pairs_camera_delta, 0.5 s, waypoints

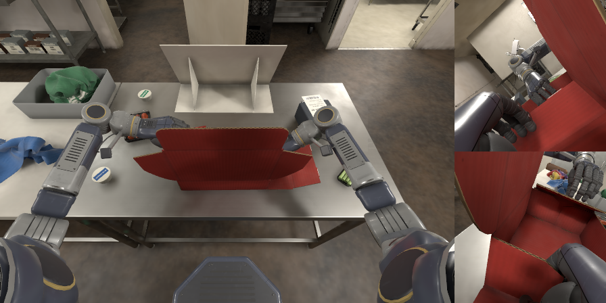R 134 63 669, -21 78 59, -98 -16 -14, 0, tips 16 44 121, 21 57 127, 4 55 126, -12 87 122, -28 94 107. L -139 -13 625, 54 47 70, -84 31 44, 45, tips 15 -17 125, 21 -76 125, 4 -78 125, -13 -77 122, -27 -79 109. Base. Head 0 55. Camera 605, 0 -57 -82

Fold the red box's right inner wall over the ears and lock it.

R: position x=+0 y=+7 z=+7 rotation rx=-1.3 ry=+0.5 rz=-0.3 thumb thumb_x=+1 thumb_y=+13 thumb_z=-5 index index_x=-1 index_y=-9 index_z=-3 middle middle_x=+0 middle_y=-9 middle_z=-4 ring ring_x=+0 ring_y=+0 ring_z=+0 little little_x=+0 little_y=+0 little_z=+0 | L: position x=+6 y=+7 z=+12 rotation rx=-0.5 ry=-15.2 rz=+10.5 grip=-1 thumb thumb_x=+0 thumb_y=+0 thumb_z=+0 index index_x=+1 index_y=+0 index_z=+0 middle middle_x=+0 middle_y=+3 middle_z=+0 ring ring_x=+0 ring_y=+0 ring_z=+0 | base forward=+0 left=+0 turn_left=+0.0
